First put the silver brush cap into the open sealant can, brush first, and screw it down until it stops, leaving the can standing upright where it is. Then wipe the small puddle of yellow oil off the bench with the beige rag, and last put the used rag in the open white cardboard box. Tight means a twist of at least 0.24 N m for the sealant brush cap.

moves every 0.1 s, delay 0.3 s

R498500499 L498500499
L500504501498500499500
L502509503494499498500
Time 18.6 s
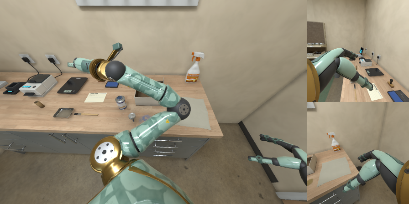C550 R583588270455568558579500562081t513490603i518589604m503590605e580548176 L440558339466555576593533518081t513510603i518411604m503411605e521569293

L504514506490499496500
L505518509488499495500
L505521510486498495500
L506523510485498494500
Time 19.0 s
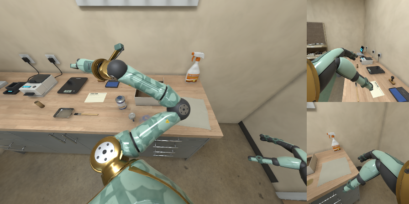C550 R583587270454568558579500562081t513490603i518589604m503590605e580548176 L442561340467561572593532516081t513510603i518411604m503411605e521570293

L507524510484498494500
L507524510484498494500e494508510
L507524510484498493500e492508512
L507525510484498493500t500499500i500501500m500501500e492503510
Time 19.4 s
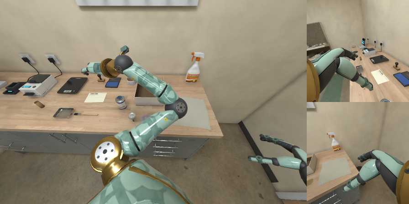C550 R583587270454568558579500562081t513490603i518589604m503590605e580548176 L445571344470577556595527513081t513510603i518411604m503411605e520571296

L509527507486497493500e494503507
L511529502487495492500i500502501e495509507
L514532495488492492500t500498501i500502501m500503500
L516535490491489491500t500497501m500501500
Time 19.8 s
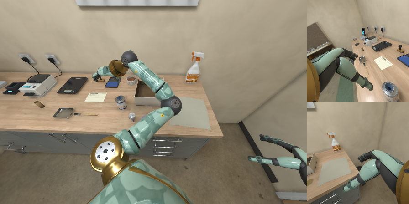C550 R583587270454568558579500562081t513490603i518589604m503590605e580547175 L449582348477591534597521511081t513510603i518412604m503411605e517574300

L517536485493488491500t500495501i500503501
L518536483493487491500t500489502i500506501m500501500
L517535483493487492500t500496500i500502500m500504500
L515532484494488493500i500502500m500505500e501514498
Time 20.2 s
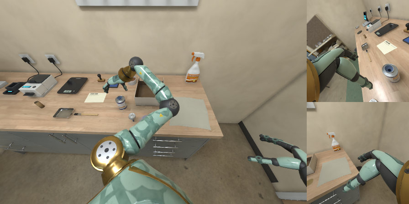C550 R583588270455568558579500562081t513490603i518589604m503590605e580548175 L456598345485598516597511522081t513508604i518414605m503413605e516578301

L512527486495490493500t500501499i500501499m500505500e500512499
L510522489496492494500t500497500i500502500m500501500
L507516492497494496500t500487501i500507501m500504500
L505511494498496497500t500496500i500501500m500502500
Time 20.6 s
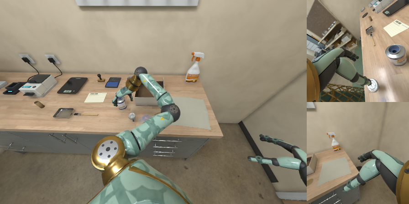C550 R583588270454568558579500562081t513490603i518589604m503590605e580548175 L463613338494600504592504539073t513502605i518418606m503416605e518584300

L502506496499498498500t500503500
L500503498
hold
hold
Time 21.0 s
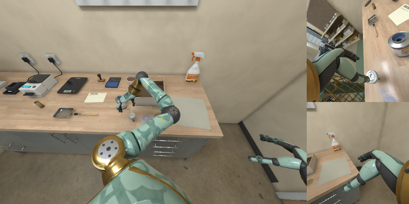C550 R583587270454568558579500562081t513490603i518589604m503590605e580548175 L467619334499600500589500546062t513495605i518422606m504420605e518586299

hold
hold
hold
L498499498
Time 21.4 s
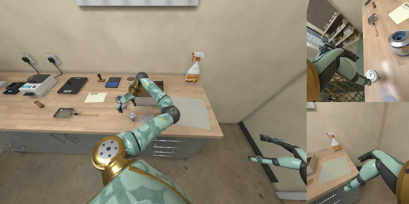C550 R583587270454568558579500562081t513490603i518589604m503590605e580548175 L467620334500600500589500547069t513501605i518420606m504420605e518586299

hold
L499500499
hold
hold
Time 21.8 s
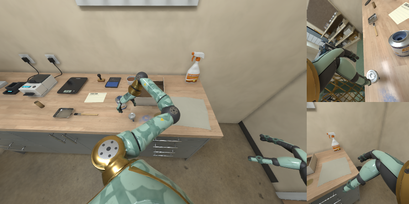C550 R583587270454568558579500562081t513490603i518589604m503590605e580548175 L467619334500600500589500547069t513501605i518420606m504420605e518586299

L502509497t500501500
L504519496t500495500i500503500m500502500
L504522496t500498500i500501500
L504521497t500493500i500504500m500503500e500514496
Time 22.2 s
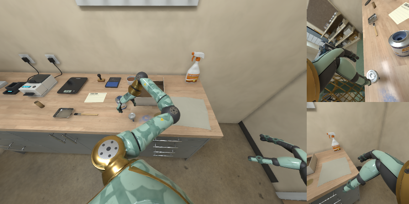C550 R583587270454568558579500562081t513490603i518589604m503590605e580548175 L467620334500600500589500547069t513502605i518420606m504420605e518586299

L502519497501499499500t500501500i500500499m500501500
L500517498t500495500i500504500m500502500
L499513499500500500500t500502500i500499500m500501500
L499509499m499500500
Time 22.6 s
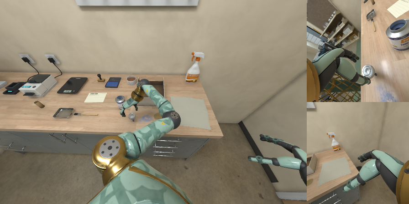C550 R583587270454568558579500562081t513490603i518589604m503590605e580548175 L469629333500600500588500547063t513497605i518423606m504422605e519591296

L499505499m500499500
hold
hold
hold
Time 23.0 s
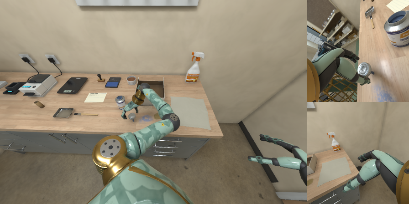C550 R583587270454568558579500562081t513490603i518589604m503590605e580548175 L469635333500600500588500547063t513498605i518423605m503423605e519594295

L499505499t500498500i500503500m500503500
L498511499t500499500i500502500m500501500
L498511499t500494500i500504500m500503500
L499508499t500497500m500504500
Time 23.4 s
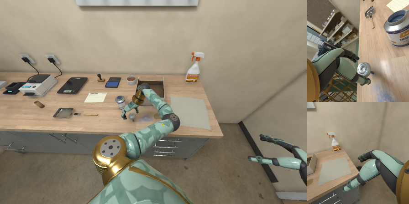C550 R583587270454568558579500562081t513490603i518589604m503590605e580548175 L469635333500600500588500547064t513499605i518423605m503422605e519595295

L499504499
Lm500501500
Lt500495500i500505500m500502500
Lm500505500
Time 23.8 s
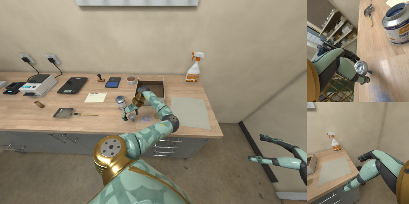C550 R583587270454568558579500562081t513490603i518589604m503590605e580548175 L469639333500600500588500547056t513495605i518427605m504426605e518596295

Lt500491500i500511500m500512500
Lt500491500i500511500m500512500
Lt500490500i500505500m500505500
Lt500500499i500501500m500500499
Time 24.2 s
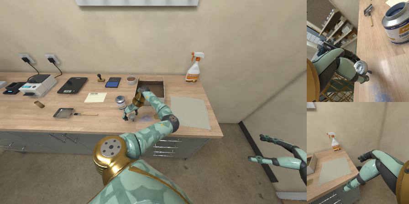C550 R583587270454568558579500562081t513490603i518589604m503590605e580548175 L469639333500600500588500547049t513491605i518431605m504429605e518596295

Lt500495499i500503499m500500499
Lt500491498i500508498m500503499
Lt501488498i500509498m500504499
hold
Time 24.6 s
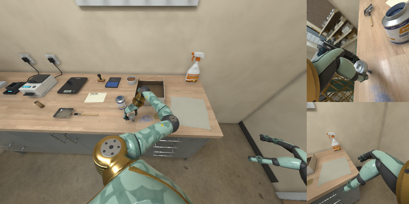C550 R583587270454568558579500562081t513490603i518589604m503590605e580548175 L469639333500600500588500547041t513489605i518435606m503435605e518596295

Lt501487498i499509499m500505499
hold
hold
L497489501
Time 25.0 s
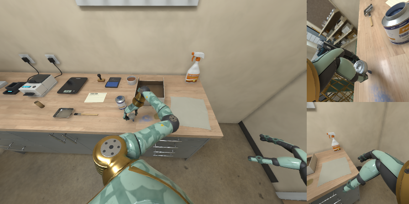C550 R583587270454568558579500562081t513490603i518589604m503590605e580548175 L469639333500600500588500547039t513488604i518436605m503436605e518596295

L495476504500501500500e498491507
L492467509e495486512
L488463513500501500500e490482518
L483463520500502500500
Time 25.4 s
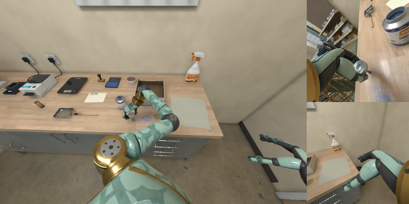C550 R583587270454568558579500562081t513490603i518589604m503590605e580548175 L468636334500600500588500547039t513488604i517436605m503437605e518595296

L479465526
L477468529500502500500
L476472531
L475482532501502500500
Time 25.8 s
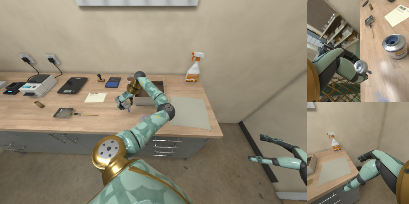C550 R583587270454568558579500562081t513490603i518589604m503590605e580548175 L463620341500600500589500545039t513488604i517436605m503437605e514588303

L475492531
L479499527501502500500
L483502521
L489503514
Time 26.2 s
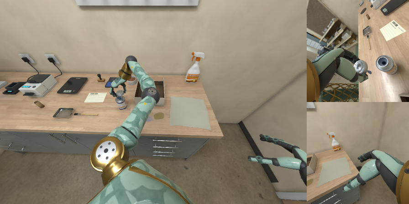C550 R583587270454568558578500562081t513490603i518589604m503590605e580548175 L452610355500600499590500543039t513488604i517437605m503437605e499577314

L494502508501501500500
L497501502
hold
hold
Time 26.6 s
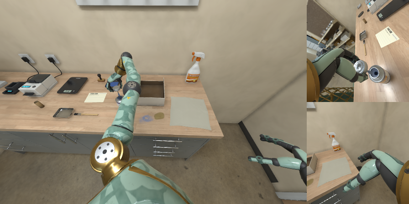C550 R583587270455568558578500562081t513490603i518589604m503590605e581548175 L446610364500600499591500541039t513488604i517437605m503437605e481574319

hold
hold
L500501496
L500503496
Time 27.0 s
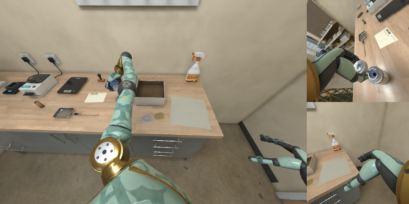C550 R584587270454568558579500562081t513490603i518589604m503590605e580548175 L446610366500600500591500541039t513488604i517437605m503437605e477573320

L501505496
L501505496
L501505496
L500505496
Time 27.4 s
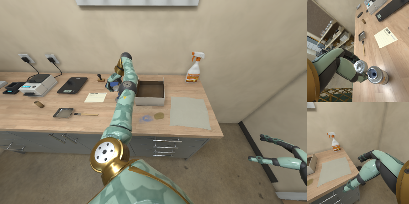C550 R583587270455568558579500562081t513490603i518589604m503590605e580548175 L446612365500600500591500541039t513488604i517437605m503437605e477574319

L500505496
L500505496
L500505496
L500505496
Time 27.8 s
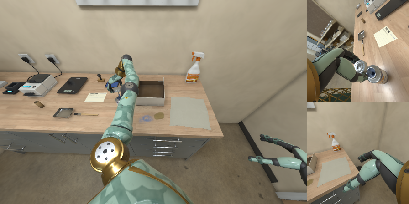C550 R583587270455568558579500562081t513490603i518589604m503590605e580548175 L446614365500600500591500541039t513488604i517437605m503437605e479575320

L500505496
L500505496
L500505496
L500505497
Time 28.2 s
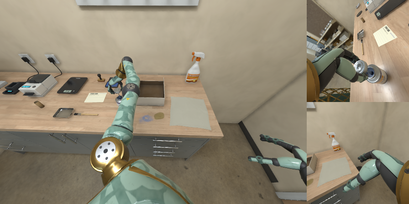C550 R583587270455568558579500562081t513490603i518589604m503590605e580548175 L446616365500600500591500541039t513488604i517437605m503437605e480577320

L500505497
L500506496
L500505496
L500499498
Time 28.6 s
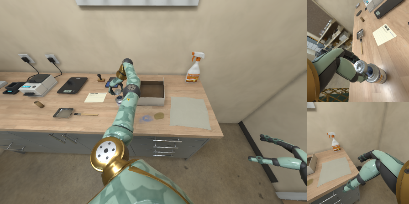C550 R583587270455568558579500562081t513490603i518589604m503590605e580548175 L446619365500600500591500541039t513488604i517437605m503437605e480578320

Lt500489498i500509498m500505499
Li500509498m500503500
hold
Lt501489499
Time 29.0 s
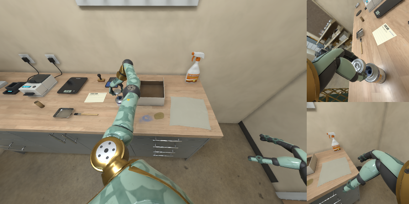C550 R583587270454568558579500562081t513490603i518589604m503590605e580548175 L446619366500600500591500541032t513484604i517439605m503441604e480579320

hold
L500497495
L500489496
L500481497
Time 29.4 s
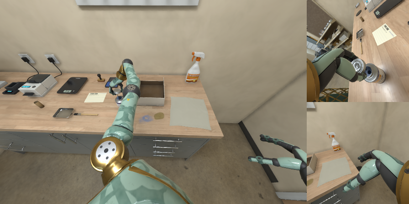C550 R583587270455568558579500562081t513490603i518589604m503590605e580548174 L446619365500600500591500541029t512484604i518441605m503443604e480578319

L499479496
L500483496t502489498i500508499m500501500
L500491496
L500497496
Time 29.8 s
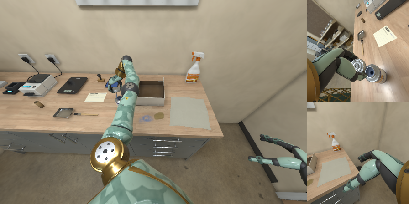C550 R583587270455568558579500562081t513490603i518589604m503590605e580548175 L446614365500600500591500541029t512483605i518441604m503443604e479576319

hold
hold
Lt502490498
Lt502491498i499507499
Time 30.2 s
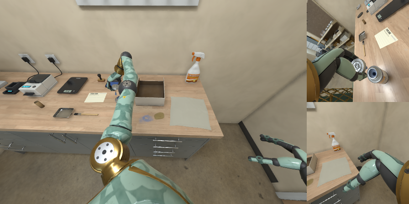C550 R583587270455568558579500562081t513490603i518589604m503590605e580548175 L446610365500600500591500541028t512483605i518441605m503444604e477573319

R495503501500497500500 L500500496502500498500m500499500
R488508507500493500500 L500502495503500496500t502491498
R482513513499490500500 L501503494504500495500t502490498
R477517517499487500500 L501503495505500494500t502489498i500508498m500501500
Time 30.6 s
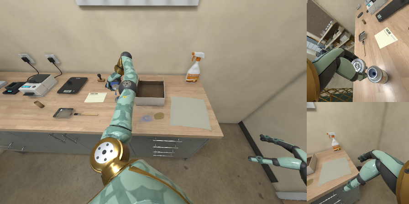C550 R583588270454568558578500562081t513490603i518589604m503590605e580548175 L446610365501600500591499541029t513483604i518441605m503444604e477573319

R473520520499485500500 L500503496505500494500m500501500
R471521521499484500500 L499502496505500494500t501490499i500507499
R469521521499483500500 L499502495504500494500t501490498
R469521521499482500500 L500503495504500494500i499506499m500499500
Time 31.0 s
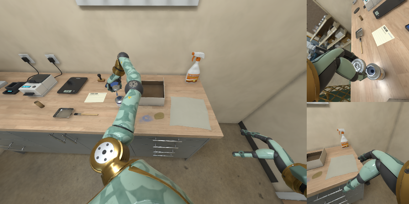C550 R574594277445569548566501575081t513490603i518589604m503590605e583548183 L446612365509599507591489540029t513484604i518441605m503444604e483573319

R469523522500484501500 L500502495504500495500
R467525523501486502500 L500501496503500496500
R466527523502490505500 L500501497502500498500
R467529522504495508500 L500500497
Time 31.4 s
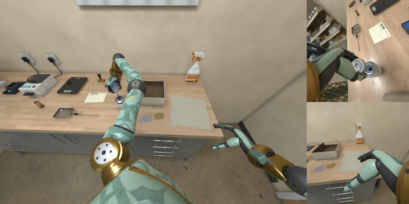C550 R561603286435570530545503590081t513490603i518589604m503590605e589556197 L446613364518597513589478539029t513483604i518441605m503444604e486571318

R468530521505499510500
R468531520506502512500
R468532519507505513500
R469533519507506513500
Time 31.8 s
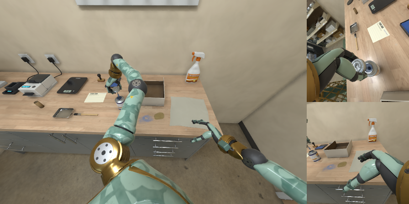C551 R546616297425562524532503595081t513490603i518589604m503590605e589567214 L446613363521597515589475539029t513484604i517441605m503443604e488570317

R471531518506505513500
R473528516506504512500
R477523513505504510500e477540514
R482519510504503508500
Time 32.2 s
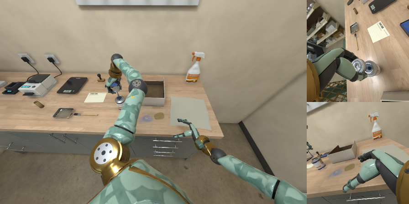C551 R532629307416543533537501593081t513490603i518589604m503590605e583579228 L447613363521597515589475539029t513484604i517441605m503443604e488570317

R487514507503502505500
R491508504502502503500
R495504501501501502500
R498501498
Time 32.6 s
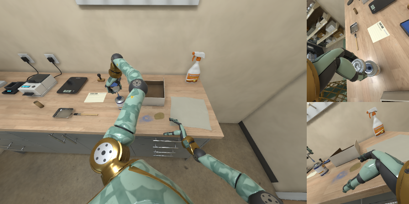C551 R523638314413528540541500591081t513490603i518589604m503590605e574597234 L447613363521597515589475539029t513484604i517441605m503443604e488570316

hold
hold
hold
hold
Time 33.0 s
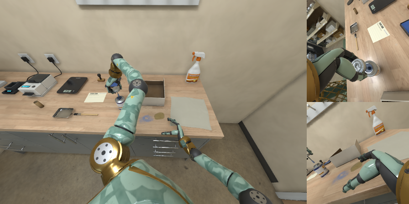C551 R521640315412526541542500591081t513490603i518589604m503590605e571601235 L447613363521597515589475539029t513484604i517441605m503443604e489570316

hold
R499498496 L501500496
R499498495 L501500495
hold
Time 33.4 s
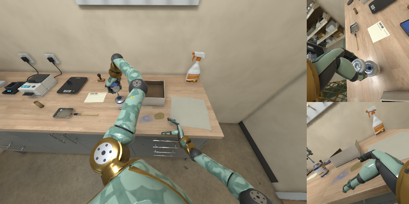C551 R521640315413526541542500591081t513490603i518589604m503590605e570601235 L447613363521597515589475539029t513484604i517441605m503443604e488570317

hold
hold
L499503498
L498507499
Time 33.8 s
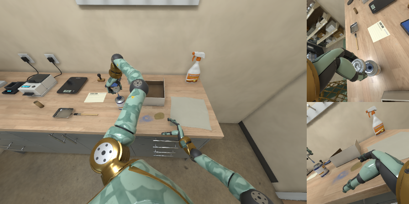C551 R521640315413526541542500591081t513490603i518589604m503590605e571601235 L447613363521597515589475539029t513484604i517441605m503443604e489570316

L499510498
L500510497
L500509497
L500507497
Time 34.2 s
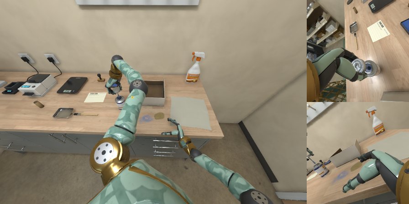C551 R521640315413526541542500591081t513490603i518589604m503590605e571601235 L447615363521597515589475539029t513484604i517441605m503443604e489571317

L500504497e497508502
L500502497
hold
hold
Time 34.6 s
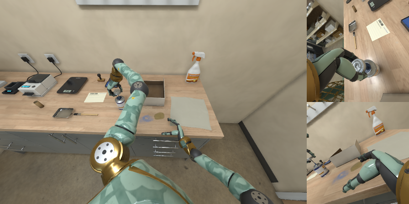C551 R521640315413526541542500591081t513490603i518589604m503590605e571601235 L447619363521597515589475539029t513484604i517441605m503443604e489573317

hold
L500500497
L500502497
L500503498
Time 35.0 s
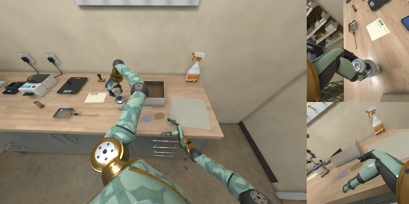C551 R521640315413526541542500591081t513490603i518589604m503590605e571601235 L447620363521597515589475539029t513484604i517441605m503443604e489575317

L500503498t500490498
L500503497
L500503497
L500503497
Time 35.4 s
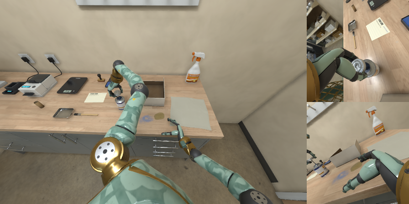C551 R521640315413526541542500591081t513490603i518589604m503590605e571601235 L447621363521597515589475539029t513484604i517441605m503443604e489575317

L500503497
L501502497
hold
L500500497
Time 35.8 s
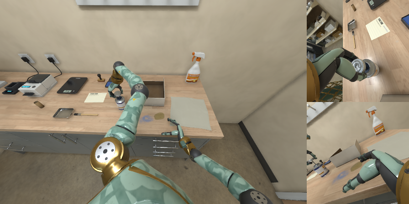C551 R521640315413526541542500591081t513490603i518589604m503590605e571601235 L446623363521597515589475539029t512483604i517441605m503443604e489576317

hold
hold
L500502497
L499504497
